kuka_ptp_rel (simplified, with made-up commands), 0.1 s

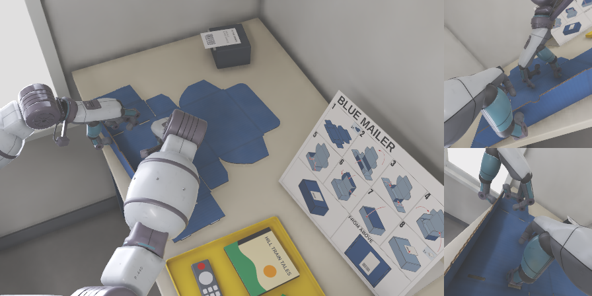R joints 52 13 -46 75 60 -68 -39, 716 77 22, 0 0 -100, 27 96 0, 52, tips 22 8 153, 21 106 154, 8 54 92. L joints 14 15 -9 116 8 -66 12, 638 188 62, 24 -3 -97, -97 8 -24, 29, tips 24 -24 133, 24 -92 135, 8 -54 93. Torso joints 554. Base. Camera 300 -715 1141, 38 50 -77, 80 -61 0

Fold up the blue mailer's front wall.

R: GRIP(52.7)
L: PTP_REL {A1 -1.07, A2 0.68, A3 1.21, A4 0.47, A5 1.61, A6 1.19, A7 0.10}
L: GRIP(28.9)
